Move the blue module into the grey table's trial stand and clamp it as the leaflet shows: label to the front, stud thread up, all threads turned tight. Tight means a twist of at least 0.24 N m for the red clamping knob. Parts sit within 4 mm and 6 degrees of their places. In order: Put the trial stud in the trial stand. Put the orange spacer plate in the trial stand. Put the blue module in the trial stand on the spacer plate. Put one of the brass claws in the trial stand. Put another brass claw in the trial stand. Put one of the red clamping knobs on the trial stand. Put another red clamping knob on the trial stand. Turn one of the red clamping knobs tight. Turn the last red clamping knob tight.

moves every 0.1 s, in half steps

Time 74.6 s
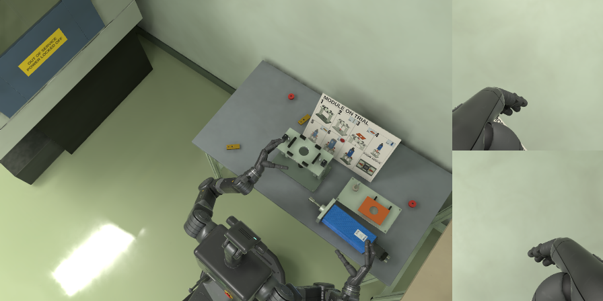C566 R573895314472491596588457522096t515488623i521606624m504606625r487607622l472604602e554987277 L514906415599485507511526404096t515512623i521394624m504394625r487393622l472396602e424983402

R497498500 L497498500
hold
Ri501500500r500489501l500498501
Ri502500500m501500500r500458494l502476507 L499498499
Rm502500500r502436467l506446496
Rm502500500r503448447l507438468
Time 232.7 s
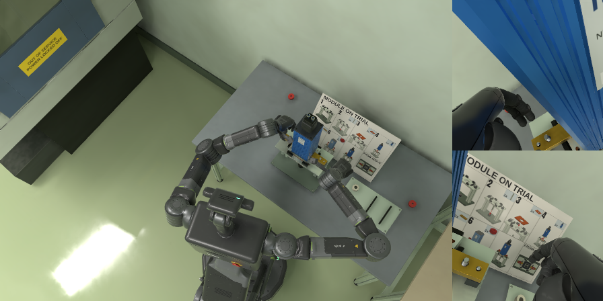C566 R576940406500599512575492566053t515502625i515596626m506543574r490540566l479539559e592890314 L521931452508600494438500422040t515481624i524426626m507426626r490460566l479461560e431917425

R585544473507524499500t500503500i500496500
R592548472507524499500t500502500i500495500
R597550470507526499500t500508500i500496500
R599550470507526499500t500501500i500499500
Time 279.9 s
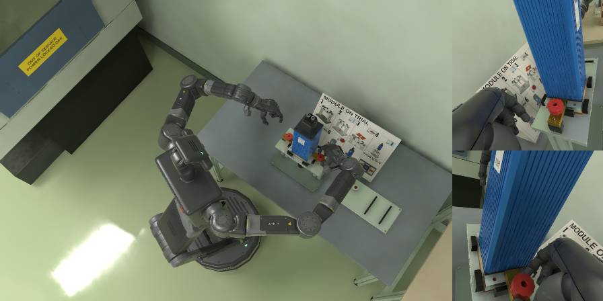C566 R558937422467594509481484597019t515522624i515569626m507544574r490541566l479539559e532896336 L505926464517594470402516493030t515485624i515422625m506457574r490460566l478461559e409917511

Rt500504500i500494500
Rt500504500i500496500
Rt500506499i501492498
Rt502521494i504478492m500500498r500500498l500501498
Rt503534487i506466485m500500497r500500497
R499498499t504538484i507463482m500500497l501500497
Rt504538484i506462482m500500497r500500497l501501497
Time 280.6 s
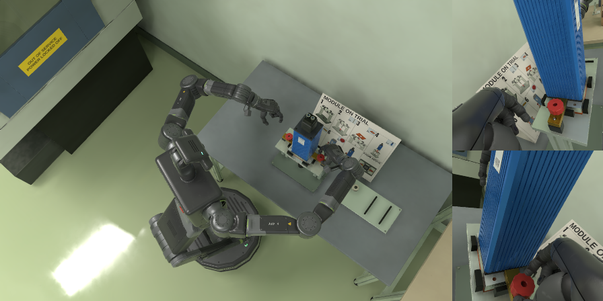C566 R558938422467594509481484597014t515526624i516566625m507544571r490541563l479539557e532896336 L505926464517594470402516493030t515485624i515422625m506457574r490460566l478461559e409917511

Ri507462481m500500497r500500497
Rm500500497l500500498
Rm500500497r500500497l500500498
hold
Rm500500497r500501497l500501498
R499498501
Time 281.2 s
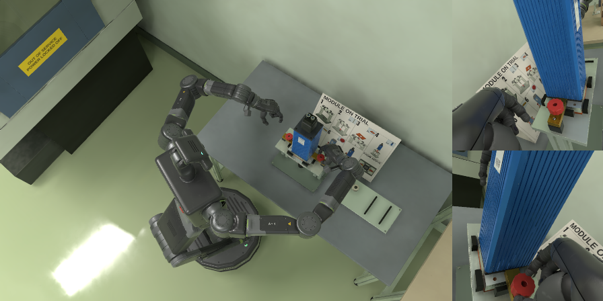C566 R558937422467594509481484597014t515526624i515566625m507544566r490541558l479540553e532896336 L505926464517594470402516493030t515485624i515422625m506457574r490460566l478461559e409917511

R498498507m500500497r500501498l500501498
R497498508500508500500
R498498507500522500500
R497498503501534499500i507464482m500501499r500501499l500501499
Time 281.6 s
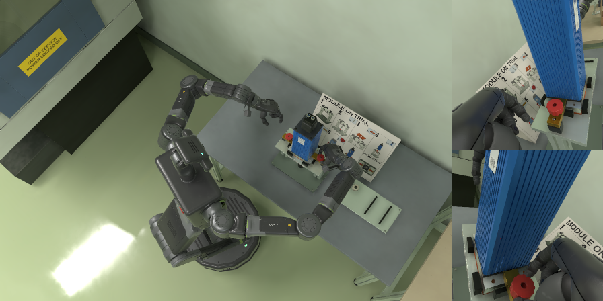C566 R558937423467594510489485598015t514524624i515564625m507544563r490542557l478541551e532896335 L505926464517594470402516493030t515485624i515422625m506457574r490460566l478461559e409917511

R499498501501540499500e495486443
R499498501503542500500
R501498501503542500500t509539483i506465482
R501500501503542500500
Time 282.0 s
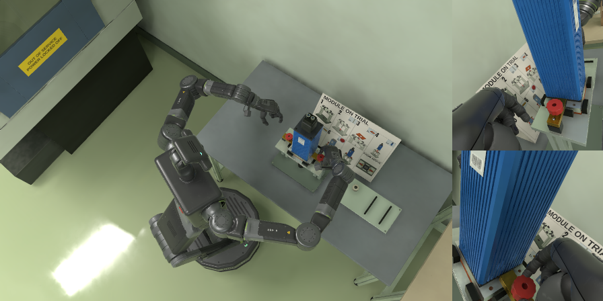C566 R557937423471594518514485598015t508525623i517564625m507545563r490543556l478542550e531893325 L505926464517594470402516493030t515485624i515422625m506457574r490460566l478461559e409917511

R503500503501542499500t514539484
R504500501503544500500
R506500500504544499500t518539484
R506500500504544499500t521539484i505466483e491464470
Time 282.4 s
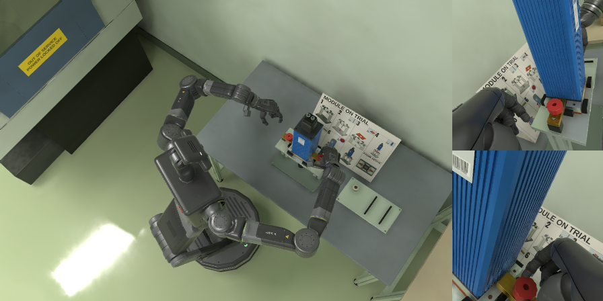C566 R557937423478594524538486591014t504525622i517563625m507545563r490543556l478542550e530890319 L505926464517594470402516493030t515485624i515422625m506457574r490460566l478461559e409917511

R507500499504544499500
R506500500503536500500t523539484
hold
Rt525540483
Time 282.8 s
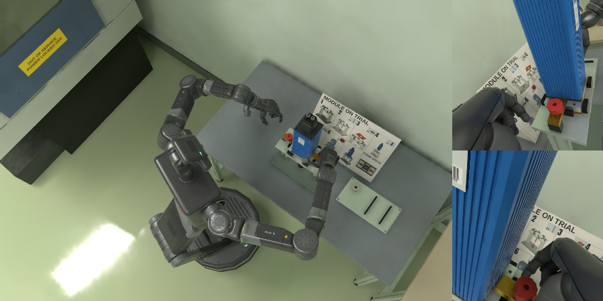C566 R557937423482594527553486584014t503525622i518563625m507545563r490543556l478542550e529883316 L505926464517594470402516493030t515485624i515422625m506457574r490460566l478461559e409917511

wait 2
Rt515521495i501482493
Rt499500500i500499500
Rt500499500i500501500
R507500499t501499500i500502500
